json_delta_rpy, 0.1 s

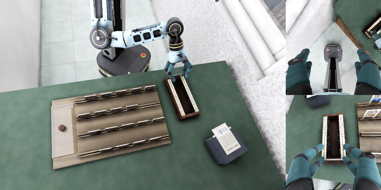R 542 -319 99, 51 -29 -81, -64 -75 -14, 46, tips 19 -31 131, 19 31 131, -19 31 131, -19 -31 131. L 494 -4 336, 0 0 -100, 0 -100 0, 112, tips 19 66 131, 19 -66 131, -19 -66 131, -19 66 131. Base. Camera 556 -771 759, -14 38 -92, 84 54 10

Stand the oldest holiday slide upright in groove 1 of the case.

{"right": {"position": {"x": 0.3, "y": 0.7, "z": -2.8}, "rotation": {"roll": -0.5, "pitch": 0.5, "yaw": 0.0}, "grip": 0.42}}
